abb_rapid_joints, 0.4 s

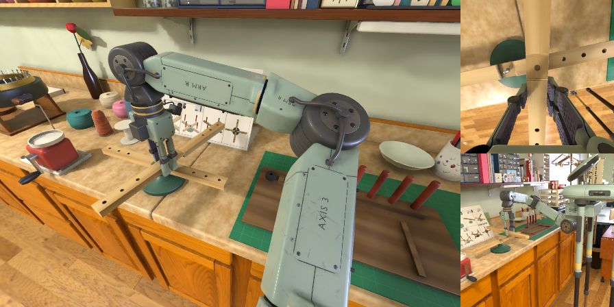R joints 7 115 -74 99 -62 100 109, 531 344 116, 0 -1 -100, -20 -98 1, 31. Torso joints 618. Base. Camera 236 33 447, 74 30 -61, 38 -93 0
MoveAbsJ [7.4,115.2,-74.3,99.4,-62.0,100.1,109.2], vmax, fine, tool0;
g_MoveTo 30.8;
Set_torso [618.4];
Set_base [0.0,0.0,0.0];

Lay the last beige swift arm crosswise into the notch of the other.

MoveAbsJ [-2.4,113.6,-76.9,91.4,-65.5,101.7,99.1], vmax, fine, tool0;
g_MoveTo 21.3;
